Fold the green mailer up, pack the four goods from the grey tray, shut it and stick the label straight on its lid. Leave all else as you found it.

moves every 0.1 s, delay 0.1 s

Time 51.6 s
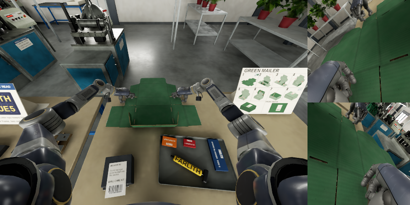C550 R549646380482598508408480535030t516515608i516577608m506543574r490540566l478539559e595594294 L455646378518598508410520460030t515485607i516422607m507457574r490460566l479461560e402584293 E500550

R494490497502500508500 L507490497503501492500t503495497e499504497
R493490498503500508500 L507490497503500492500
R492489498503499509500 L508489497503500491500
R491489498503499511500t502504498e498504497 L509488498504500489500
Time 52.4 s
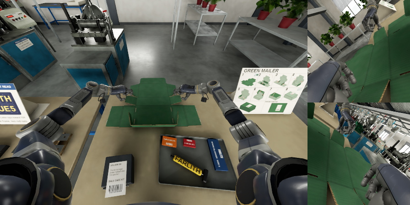C550 R548638380462591515415459532027t516519606i516577608m506543574r490540566l478539559e596598291 L455638378537591517416541464026t516481606i516422607m507457574r490460566l479461560e400588289 E500550

Rt502501499 Lt503501500
Rt502500500
Lt503501500
L508502498
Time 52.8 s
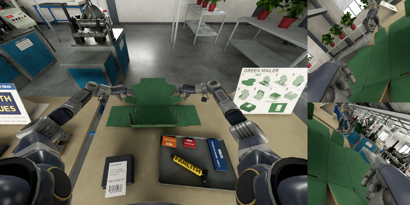C550 R548638380462591515415459532027t517519606i516577608m506543574r490540566l478539559e596598291 L455638378538591517417542464027t516482606i516422607m507457574r490460566l479461560e400589289 E500550

Rt502500500
Rt501500500 Lt504500499
R492499498501500505500 L509498497501500496500
R491493497503500510500 L510493497504500491500
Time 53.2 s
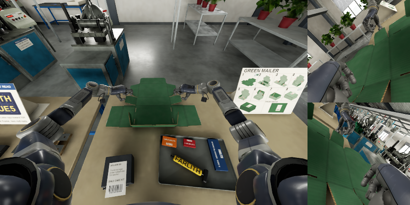C550 R548638380462591515415459532028t516517607i516577608m506543574r490540566l478539559e596598291 L456638378538591517417542464028t516483607i516422607m507457574r490460566l479461560e400588289 E500550

R490490497505499513500 L511490497505501487500
R489490497505499513500t502501499 L513490497505501487500
R487491498504500512500 L514491497505500488500t503501500
R486492498504500511500 L514492497504500489500t503502500
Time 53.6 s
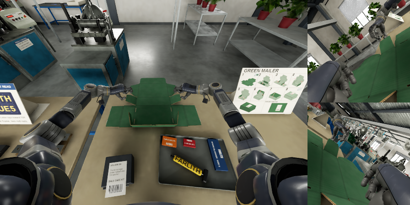C550 R546633380448583520422445529028t516517606i516577608m506543574r490540566l478539559e595601289 L458633378550583523424555467027t517482606i516422607m507457574r490460566l479461560e401593286 E500550

R485494498503500509500 L516494497503501490500
R484496497503500508500 L517496497503501492500t503503500
R481498497502499507500t501497501 L519499498503500494500t503504501e511515498
R479502498501499504500t501496501 L522502498t503505501
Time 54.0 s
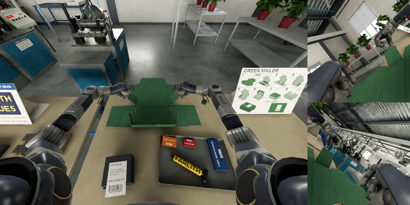C550 R541628380438575525430433526026t516520605i516577608m506543574r490540566l478539559e593604288 L462628378561575527432567470026t516481606i516422607m507457574r490460566l479461560e403597285 E500550

R478506498t502494502 L523506498500500498500
R478508499t501492502i500499500e495505499 L523508499t502508502
R480500500t499501500i500498500 L521500501t498498500i500501500
R479499497t499507499i500496499m500500498r500500498l500500499 L522499497t498493499i501504500m500500499r500500498l500500498
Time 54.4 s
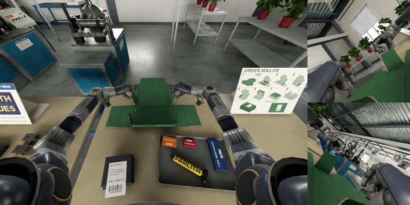C550 R532628379436573524432431525030t518515607i516577608m506543574r490540566l478539559e590606287 L471628378563573527434569471031t519485607i516422607m507457574r490460566l479461560e406601284 E500550

R476503495m500500497r500500497l500500498 L523503496501500500500t498493498m500500497r500500497
R475508496500500499500t500506499i500497499m500500497 L524508498500500501500t499494499i500503500l500500498
R477514498499500498500i500497499m500500497r500501498l501500498 L524514499499500502500t500496499i500503499m500500497r500499498l500499498e510501507
R480518498499501497500t500503499i500497499r500501498 L521518499499500503500t500496499i500503499r500499498
